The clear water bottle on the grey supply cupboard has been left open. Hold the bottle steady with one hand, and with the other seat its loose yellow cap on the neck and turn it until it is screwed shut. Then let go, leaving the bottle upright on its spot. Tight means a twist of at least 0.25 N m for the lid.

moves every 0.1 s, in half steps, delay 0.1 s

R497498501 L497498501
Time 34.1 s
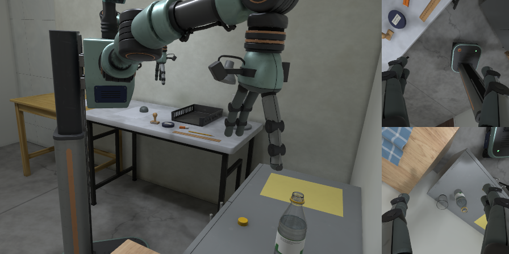C516 R524538365500600500474500596126t500425646i512574647m488574647e469498419 L461553642500600500526500404126t500575645i512426647m488426647e388479670

R497492501 L497494501
R497478501e500482500 L497480501e499484502
R496460502e497464498 L496462502e499470504
R496450502e500454500 L496452502e500454500
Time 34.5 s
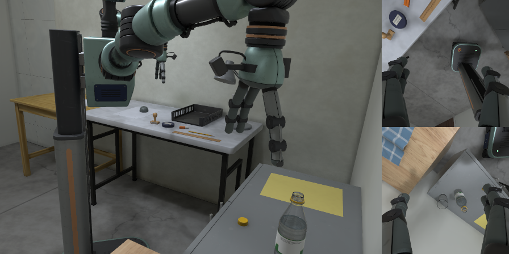C516 R524535365500600500474500596126t500425646i512574647m488574647e469496419 L462550642500600500527500404126t500575645i512426647m488426647e388477669

R496450502e502454501 L496452502e501450496
R497458501e498460499 L497460501e502460501
R497470501e497470498 L499472502e503474507
hold
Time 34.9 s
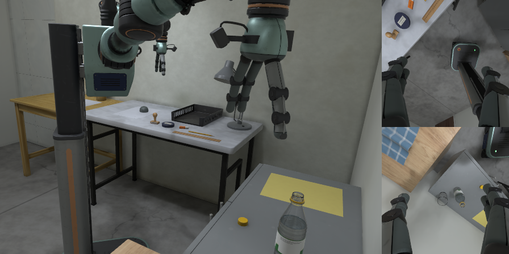C516 R524525365500600500474500596126t500425646i512574647m488574647e469486419 L461540642500600500527500404126t500575645i512426647m488426647e388467669

L497500501
hold
hold
R508494517494500506500t500502500i500498500m500498500 L501502498495498497500t500497500i500503500m500503500
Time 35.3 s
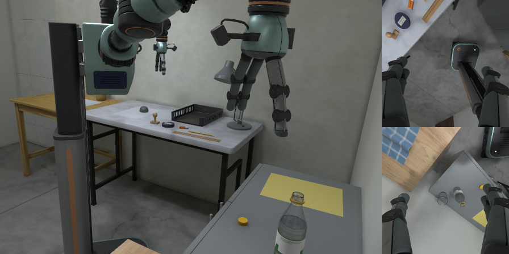C516 R524525365500600500473500596126t500425646i512574647m488574647e469485419 L461540642500600500527500404126t500575645i512426647m488426647e389466670

R520492535485498512500t500511500i500489500m500489500 L508508496489494498500t500489500i500511500m500511500
R533492558475498517500t500512500i500488500m500488500 L518516495483492496500t500488500i500512500m500512500
R542494571467498517500t500511499i500489499m500489499 L523522494479490496500t500489500i500511500m500511500
R543500579463496509500t500508499i500490499m500490499 L523524491477488494500t500492500i500511500m500511500
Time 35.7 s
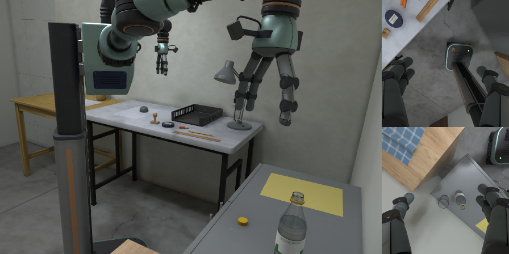C516 R530524373490599487472510596110t500436646i512563647m488563647e468484419 L464542640502600491531491405110t500564646i512437647m488437647e390472674

R544504582460496500500t500506500i500489500m500489500 L523522491477486494500t500494500i500504500m500504500
R544512582458496491500t500506500i500488500m500488500 L518518491479488496500t500495500i500504500m500504500
R547524584458496480500t500506500i500487500m500487500 L514516493482490498500i500500499m500500499
R551534589459494468500t500507500i500488500m500488500 L514514493485492497500t500498501i500507500m500507500
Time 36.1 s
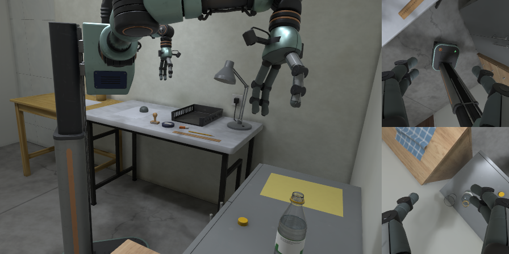C516 R540526389492590456470540587090t500443646i512550647m488550647e466485418 L470547638506597475539475411096t500557646i512444647m488444647e392491681

R558552589463494454500t500508500i500488500m500488500 L514514493487492498500t500499500i500503500m500503500
R563566585474494445500t500508500i500488500m500488500 L513512494487492498500e507542507
R567574573489496440500t500509500i500495500m500495500 L514512493489492498500t500490500i500507501m500507501e504546505
R567578561502498439500t500509500i500495500m500495500e509566497 L514512493489490498500t500500499i500499500m500499500e504538501
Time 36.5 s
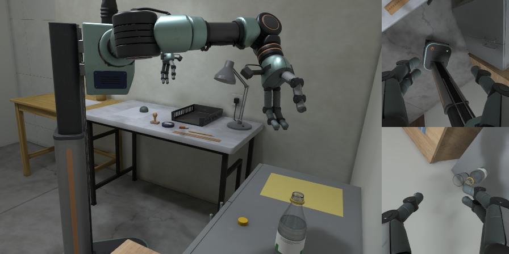C516 R555538407522574436486567573067t500452646i512536647m488536647e467498415 L473550636509593466544465417091t500555646i512447647m488447647e393501683

R567578547514500442500t500509500e504542501 L512512493488490499500t500497500i500503500m500503500e503518502
R564574533524498446500t500502500i500499500m500499500e500550500 L509510494488492499500t500503499i500497499m500497499e500510500
R571574523534496448500t500505499i500494499m500494499e499568502 L509512494488494499500e502530501
R578570516544496452500t500502500i500499500m500499500e493584507 L510512492487492498500e510558499
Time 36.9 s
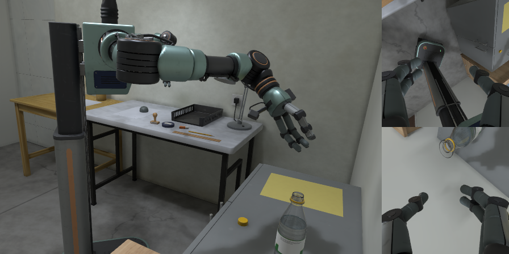C516 R570555417552565444513558580057t500460646i512534647m488534647e468511415 L477553635512590459549458423086t500553646i512449647m488449647e394506684

R578560509553494456500t500505500e494570506 L511512491486492500500t500501500e504546501
R575546502557492461500t500504500i500499500m500499500 L511512491486492500500e500522500
R568528495559492462500t500511499i500492499m500492499 L514516490484490499500e506542494
R558518493558494464500t500502500i500501500m500501500 L516520487483488501500
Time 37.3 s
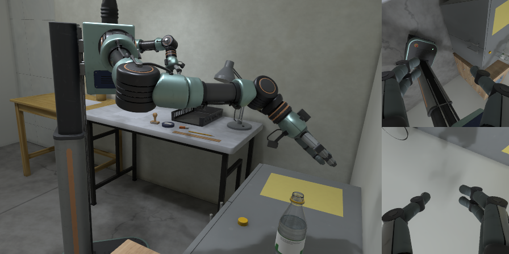C516 R588567420574561472522517596050t500465645i512532646m488532646e467525416 L480556632515585450553450431090t500554645i512447646m488447646e395515684

R550506493559494462500 L523522484478484500500
R540500493557494461500 L528526483476482501500
R526494491548498464500 L527526484477484502500
R513492492537500469500 L522520486480486501500
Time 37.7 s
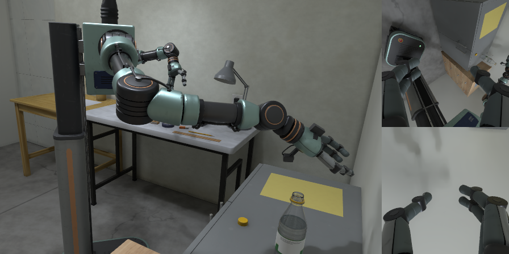C516 R598568420589545498516471594048t500467645i512532646m488532646e467533418 L486561628521576438561441447090t500554646i512447646m488447646e397532681

R507492497532500471500 L521516487482488502500
R501486491530504465500 L523520487481486504500
R494480479534512456500 L533526483476482503500
R488480475530516455500 L533524483476482503500
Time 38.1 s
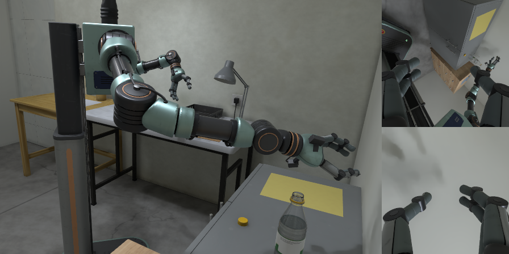C516 R600566418598521504508446584049t500466645i512533646m488533646e465538419 L492566625526567430567436463090t500554646i512447646m488447646e400547675

R484480477520518463500 L527518484479486503500
R484482477511520473500 L522514488486490503500
R483484479507520478500 L518514491489490502500
R482482481508522477500 L519514489486490503500
